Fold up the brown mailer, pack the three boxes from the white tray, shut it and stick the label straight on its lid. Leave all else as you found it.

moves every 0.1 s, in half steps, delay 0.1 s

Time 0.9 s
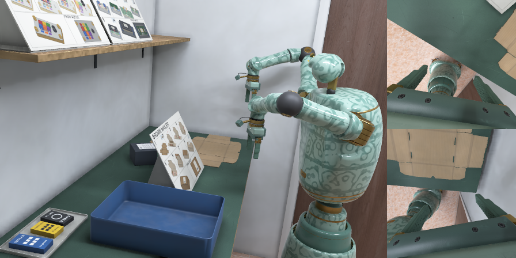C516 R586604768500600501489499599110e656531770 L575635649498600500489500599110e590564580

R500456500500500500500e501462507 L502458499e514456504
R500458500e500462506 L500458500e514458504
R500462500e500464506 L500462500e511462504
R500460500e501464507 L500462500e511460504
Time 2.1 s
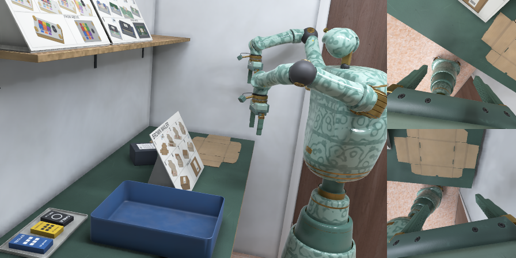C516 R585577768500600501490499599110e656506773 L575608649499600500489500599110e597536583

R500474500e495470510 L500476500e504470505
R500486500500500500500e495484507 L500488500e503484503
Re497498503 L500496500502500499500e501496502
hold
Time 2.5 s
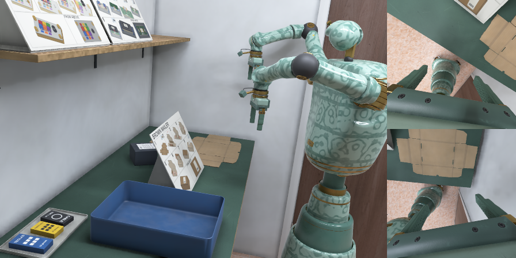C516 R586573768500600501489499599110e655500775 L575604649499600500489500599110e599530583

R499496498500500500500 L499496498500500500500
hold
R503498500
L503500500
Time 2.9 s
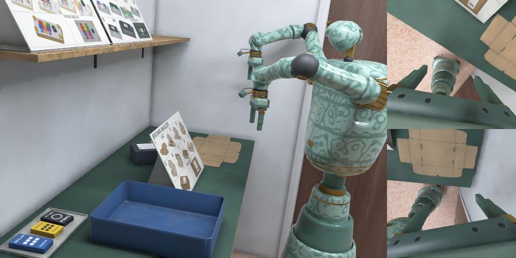C516 R585573768500600501489499599110e655500775 L575604648500600501489499599110e599530583

L504502505502496499500
L509506511505492493500
L517510520509488489500e498504504
L525514529512482487500e498504504
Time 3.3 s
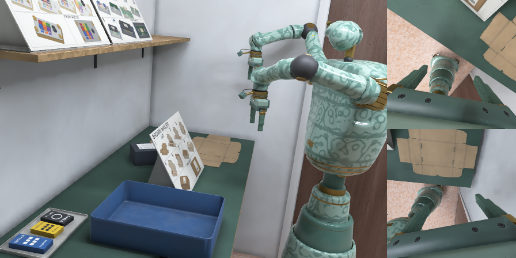C516 R585573768500600501489499599110e655500775 L576605650503600503485497599110e598531583

L530514537515474481500e495514504
L535516546519466476500e494520505
L539518553520460472500e494520511
L541516562522454467500e492524507
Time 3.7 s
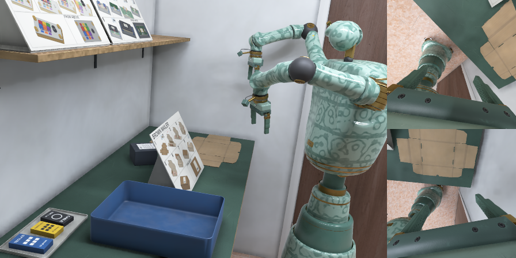C516 R585573768500600501489499599110e655500775 L583609659516597517462490592110e597533585

L542510569522446462500e492526509
L539506575523440456500e494524511
L533504580520432450500e494532508
L526498584516424443500e494536511
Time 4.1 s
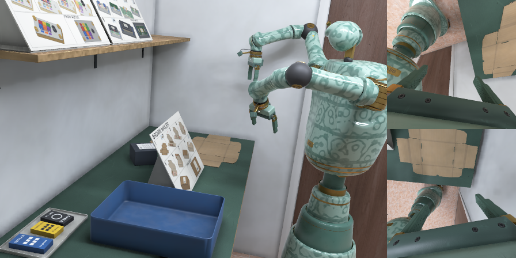C516 R585573768500600501489499599110e655500775 L592611675532585543425495566110e596538588

L513496584515418436500e493540514
L498498582513414430500e495540512
L482502577509408425500e496540514
L466506570505404421500e498538515
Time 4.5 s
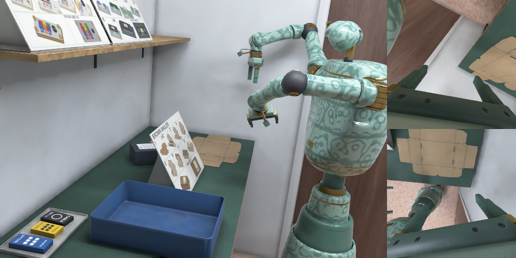C516 R585573768500600501489499599110e655500775 L593611693533562571407536511110e594546591

L442506564505398415500e499542514
L412502554506392410500e499544517
L391504543510390406500e502538520
L385516524512388404500
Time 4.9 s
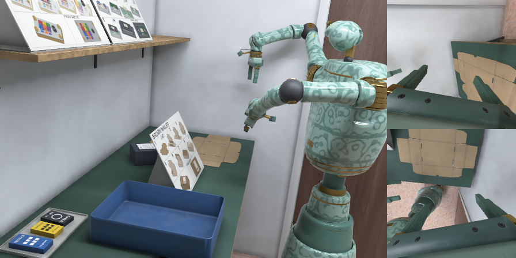C516 R585573768500600501489499599110e655500775 L577612707504546589465584459110e594555596

L389534502510386403500
L399550482512388402500e504538520
L416566468513390403500e506536522
L438576456513392409500e507536520
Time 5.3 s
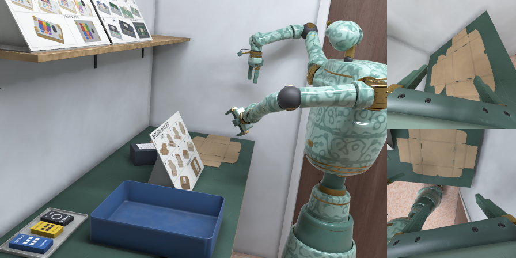C516 R585573768500600501489499599110e655500775 L554621706466550579562576479110e595562601

L462584448510394411500e509534522
L481584439508396415500e509530519
L490578429505396424500e508524515
L493568416501400432500e505520509
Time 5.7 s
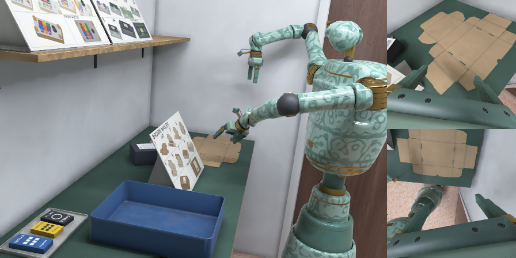C516 R585573768500600501489499599110e655500775 L547639694454573550585520549110e597570605

L496558408498404440500e505516503
L507550408495408446500
L521540418492418451500
L529532430493428456500
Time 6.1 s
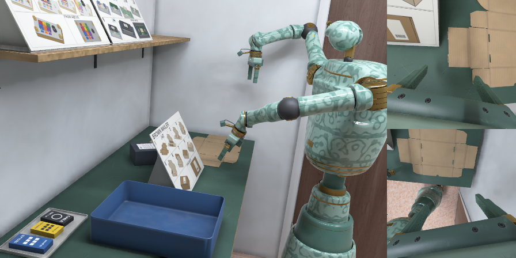C516 R585573768500600501489499599110e655500775 L547652675467592520534492594110e598574606

L532526442493436461500
L533518452492446467500
L532512464492456473500
L527508471493464477500
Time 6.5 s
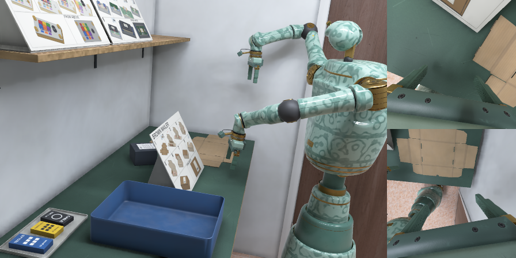C516 R585573768500600501489499599110e655500775 L554657664488599505487493599110e598576606

L521504479494474481500
L515502484495482488500
L509502492498490494500
hold
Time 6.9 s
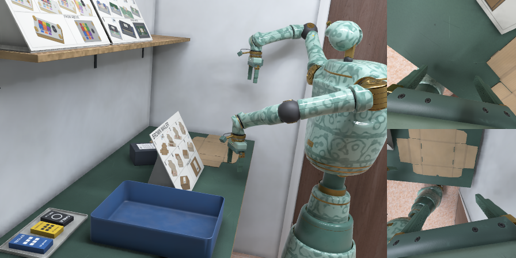C516 R585573768500600501489499599110e655500775 L558658660499600500469499595110e599576606

hold
hold
B502501500
B506503499
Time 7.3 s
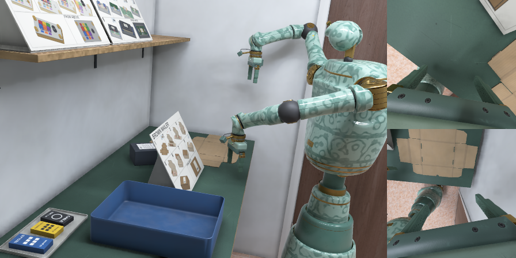C516 R585573768500600501489499599110e655500775 L558658660500600500468500595110e599577606

B511505497
B516508496
B520510495
B523512494
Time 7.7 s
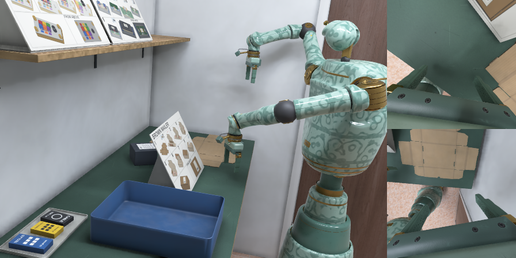C516 R581573766500600501490499600110e652500772 L553658657500600500469500595110e594577604

B525513494
B526513493
B526512493
B524511494
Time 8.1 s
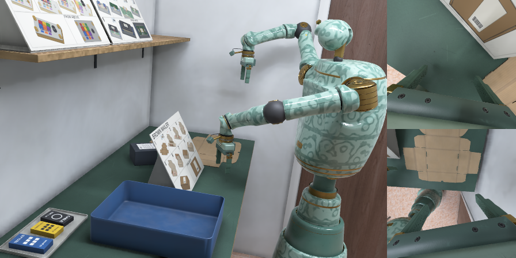C516 R573573760500600501492499600110e644500766 L542658653500600500471500596110e583576599

B521510495
B517508496
B511506498
B506503499
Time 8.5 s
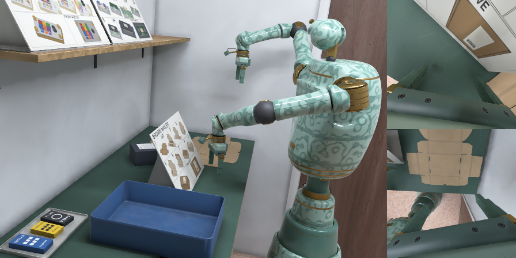C516 R566573757500600501494499600110e637500762 L534658650500600500473500596110e573576595

hold
hold
hold
hold
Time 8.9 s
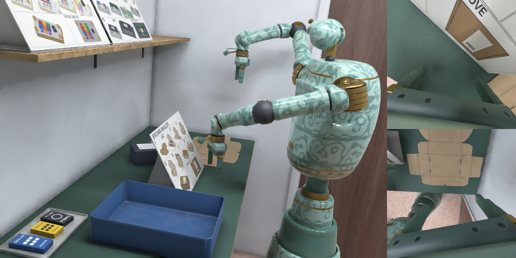C516 R565573757500600501494499600110e636500761 L533658650500600500473500596110e571577595

hold
hold
hold
R501500501
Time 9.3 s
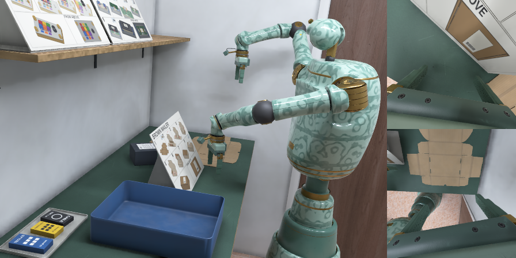C516 R565573757500600501494499600110e636500761 L533658650500600500473500596110e571577595

R500504506499502501500
R497510514497506503500e504518516
R495518524496508504500e505532526
R494528531493510504500e506544533
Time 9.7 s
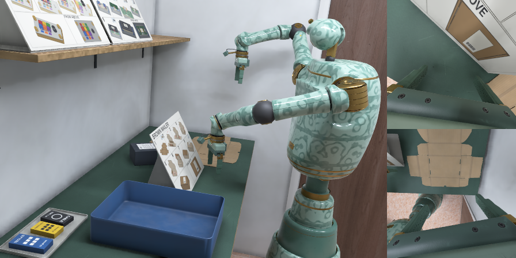C516 R565574759499600499497501600110e636502762 L533658650500600500473500596110e571576595

R491540537491514506500e505556540
R489554538490516507500e503570544
R485568537489516505500e499582545
R481582529489516503500e491594542
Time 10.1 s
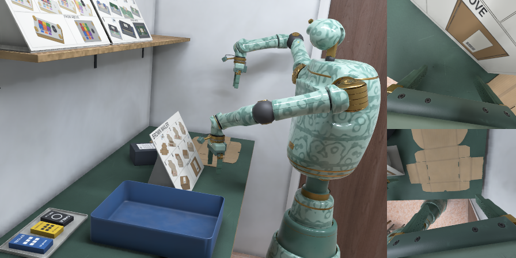C516 R563585767494600492507508599110e637514771 L533658650500600500473500596110e571576595

R474596519487514501500e482602536
R467608504489512500500e470612529
R462614487490510498500e460616519
R454620467492506497500
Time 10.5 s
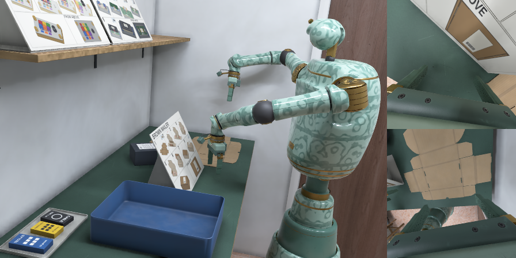C516 R557608770493598483517518597110e633537779 L533658650500600500473500596110e571576595

R446620447493502496500e436612495
R442618428496496496500e424608479
R436608414500488497500e416598465
R439602406503484497500e415582455
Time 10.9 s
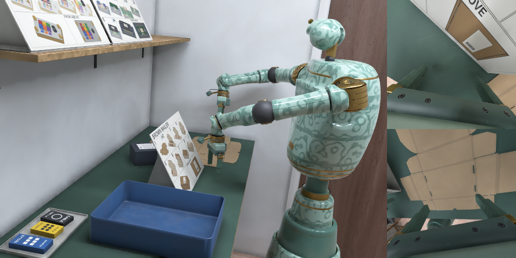C516 R545634757498597478517522596110e619562778 L533658650500600500473500596110e571576595

R438586401506478497500e410564445
R440570400510474499500e412550438
R442556403513472502500e418536435
R446542410514472506500e426524435
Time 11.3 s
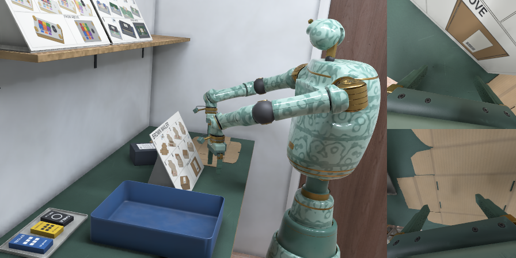C516 R531653736504598483500517598110e599578766 L533658650500600500473500596110e571577595

R450528423515474507500e436514437
R456518434515476507500e444506442
R463510444514480506500e454502450
R470504457511484506500e464500460
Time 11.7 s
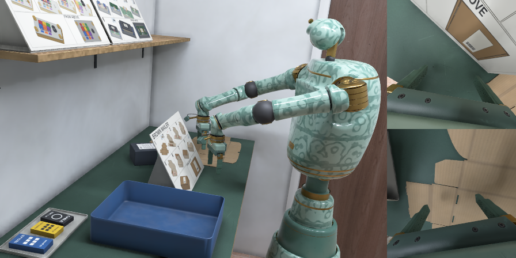C516 R521659720503600494481506598110e584582751 L533658650500600500473500596110e572576595

R478500471508488506500e476498473
R489498483506492503500
R497498494
hold
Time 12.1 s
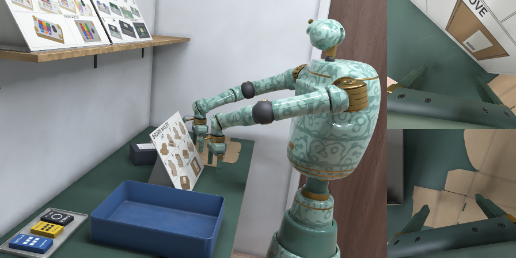C516 R516659714500600500473500596110e578581745 L533658650500600500473500596110e571577595

hold
L501498501500500500460
L503498503500500500460
L503498503500500500460
L503498500500500500468
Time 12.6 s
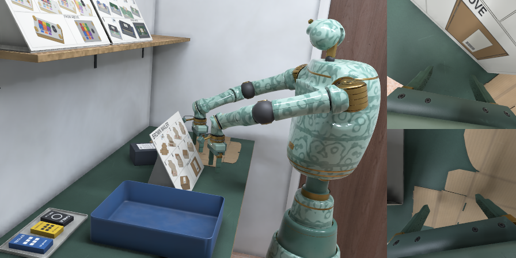C516 R516659714500600500473500596110e578581744 L534658650500600500473500596072e571577595

hold
hold
L500500500
hold
hold
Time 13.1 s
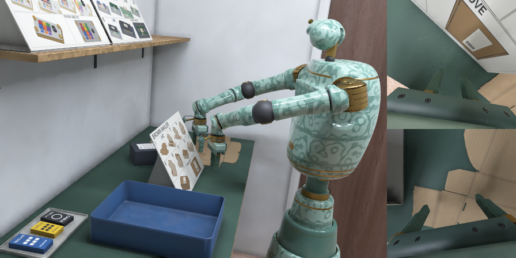C516 R516659714500600500473500596110e578581745 L534658650500600500473500596040e571576595

hold
B501500496
B502499486
B504499472
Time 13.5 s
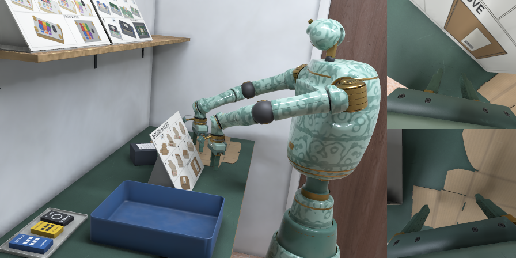C516 R517659715500600500474500596110e578581745 L534658651500600500474500596040e571577595

B506498458
B508497446
B509497437
B510496431
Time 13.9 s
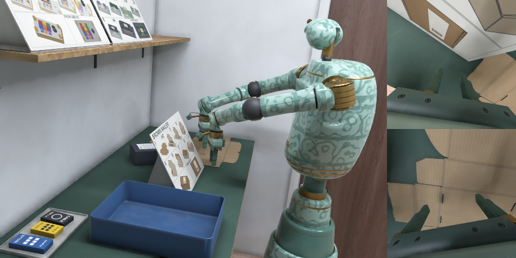C516 R525659735500600500488500599110e589581754 L533658669500600500488500599040e563577606

B511496430
B510496432
B509496437
B508497444
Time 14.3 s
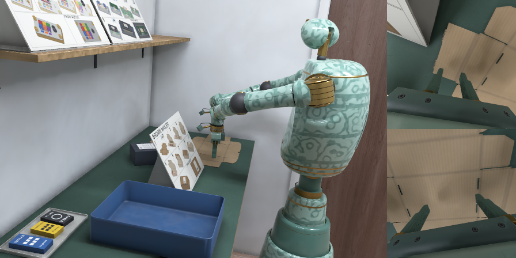C516 R543659761500600500509500600110e609581767 L536658695500600500509500600040e553577627

B506498455
B505498469
B503499484
hold
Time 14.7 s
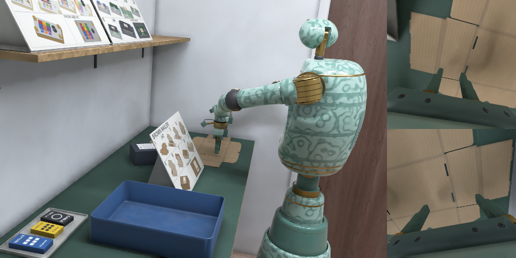C516 R556659774500600500521500598110e624581772 L541658710500600500521500598040e549577642

hold
R501498498
hold
hold
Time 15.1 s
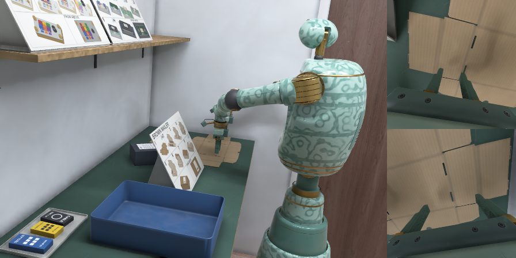C516 R556659774500600500521500598110e625581773 L541658710500600500521500598040e549576643

hold
R501498498500500500460
R501498496500500500460
R501498496500500500460
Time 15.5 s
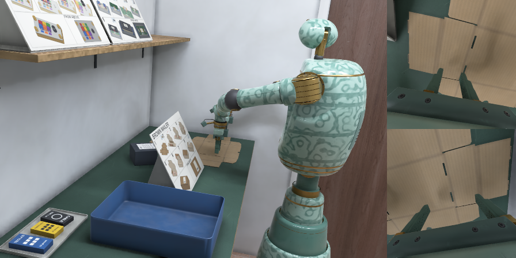C516 R556659774500600500521500598093e624581773 L541658710500600500521500598040e549576643

R501498498500500500462
hold
hold
hold
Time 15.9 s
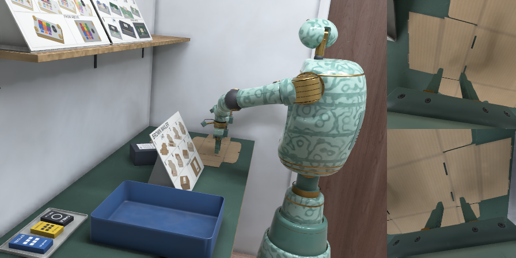C516 R556659774500600500521500598040e624581773 L541658710500600500521500598040e549576643

hold
hold
hold
R503498499
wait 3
E509502
E533507
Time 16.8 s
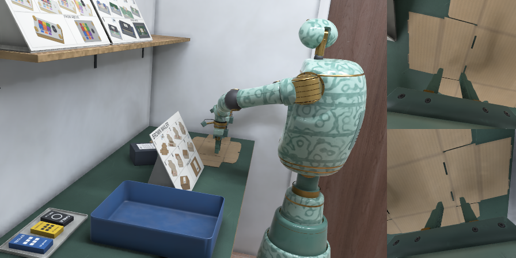C516 R556659774500600500521500598040e625581773 L541658710500600500521500598040e549576643

E564514
E589520
E596522
E582518
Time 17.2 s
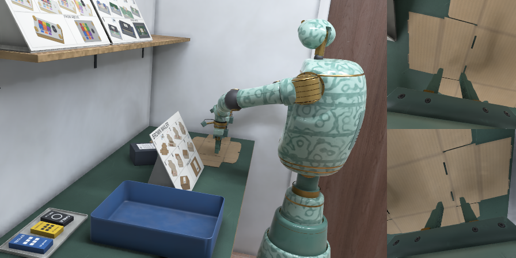C516 R556659774500600500521500598040e625581773 L541658710500600500521500598040e549576643

E552511
hold
hold
hold
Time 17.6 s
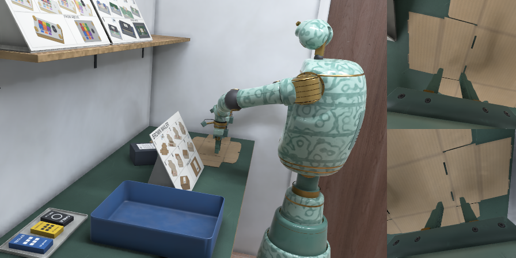C516 R556659774500600500521500598040e625581773 L541658710500600500521500598040e549576643

hold
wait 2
R503534497 L499526493
R503566494 L499552487
R503562494 L500552492500498500500
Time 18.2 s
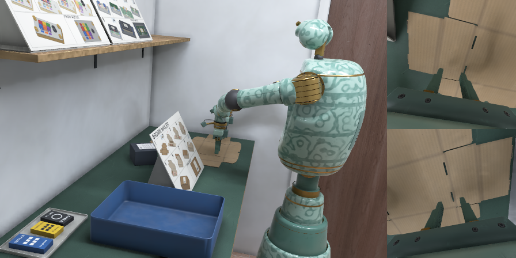C516 R556662774500600500521500598040e624583772 L541660709500600500521500598040e549578643

R503538497 L503534497
R516516496 L516516496
R533512492 L532512490
R554514486 L553512484499502499500
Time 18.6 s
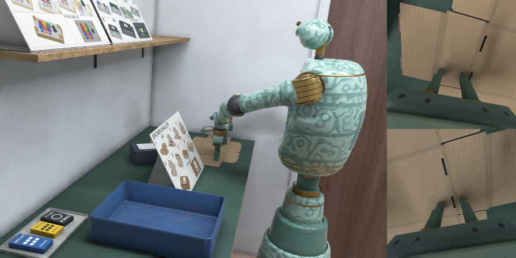C516 R557670773500600500521500598040e624587769 L542667708500600501520499598040e552582643

R573514479 L572512478
R501500501500500500500 L501498501500500500500
hold
R499500501 L499500501
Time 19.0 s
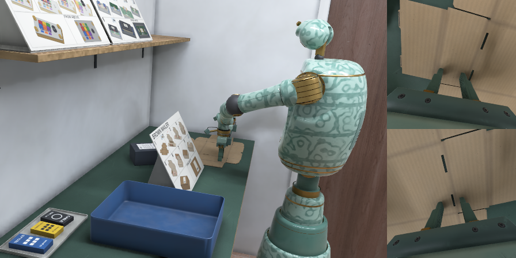C516 R562670772500600501520499598040e628586772 L546667707500600501520499598040e550582642

hold
hold
R500502500
R501504499 L501502499
R513504496 L513504496
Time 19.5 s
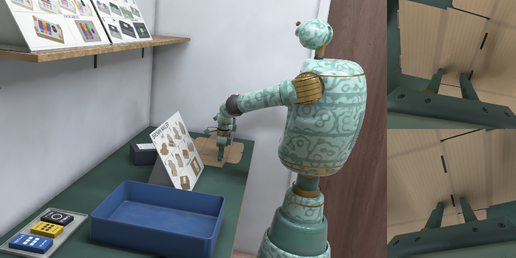C516 R562670772500600501520499598040e628586772 L546667707500600501520499598040e550582642

R527504491 L527504491
R543504485 L542504486
R553504481 L550502481
R556504479 L553502478
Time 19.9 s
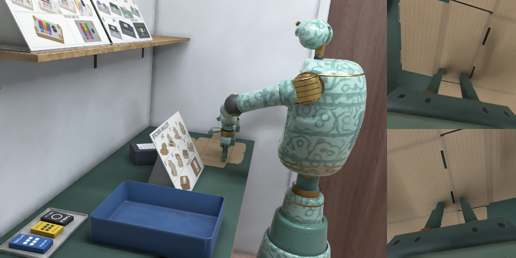C516 R568670770499600501520499598040e633586774 L552667705500600501520499598040e549581640

R554504476 L551504475
R545504467 L541502468
R533504456499502499500 L530502459
R518504451 L515502454500502500500
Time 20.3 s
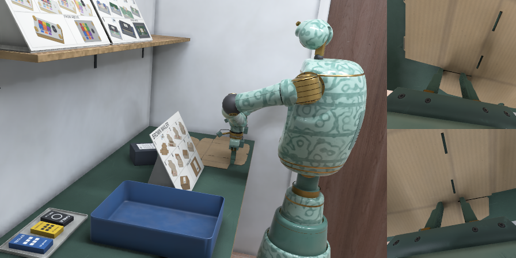C516 R578670764499600501521499598040e642584777 L562667699499600501520499598040e546580637

R506504454 L502502455
R502504466 L497502470
R501504483 L498502486
hold
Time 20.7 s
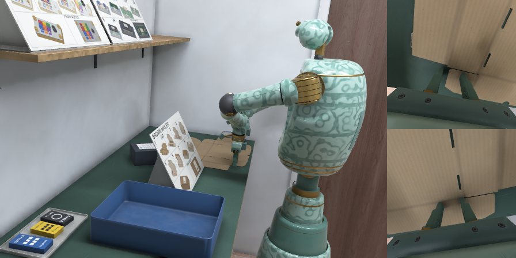C516 R579670756499600501522499598039e642585777 L563667691499600502521499598041e542580631

R500504497
hold
hold
R500492497 L499490499
R494482503499500501510 L493480501500500500509
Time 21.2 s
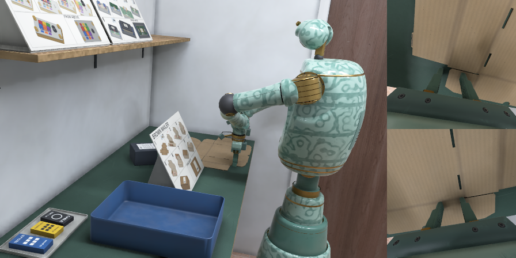C516 R579670755500600501522499598040e642586777 L563667691499600501521499598040e542579630

R462476529498500510500 L457478521504500504500
R429480556496502517509 L420482540507502507512e498484507
R415482570495504521500 L404484549510504508500
R413480574496504522507 L401484549511502509507
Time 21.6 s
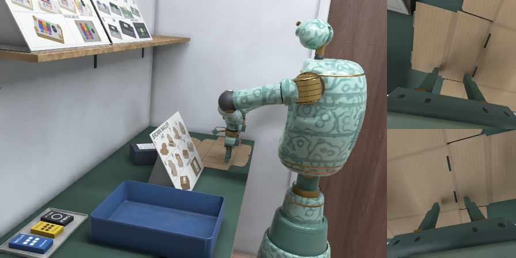C516 R569666763491600499522503597059e640584777 L551663697496600504522496597059e541576631

R413482571496504522500 L402486544512502510500
R413486568497504524500 L402492535509502510500
R409500567500502524500 L397504515507500510500
R414514563503502521500 L401516498505500512500
